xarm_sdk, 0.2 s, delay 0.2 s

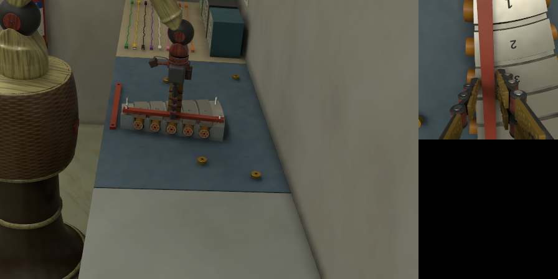R 537 -17 82, -2 0 -100, 0 100 0, 28. Base. Camera 641 -1599 935, 1 86 -51, 99 4 10
arm.set_servo_cartesian([537.2, -16.6, 81.8, 179.9, -1.0, -180.0])
arm.set_gripper_position(180)
base.move(0.0, 0.0, 0.0)

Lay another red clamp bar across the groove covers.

arm.set_servo_cartesian([536.4, -16.9, 90.2, 179.9, -1.0, -180.0])
base.move(0.0, 0.1, 0.0)
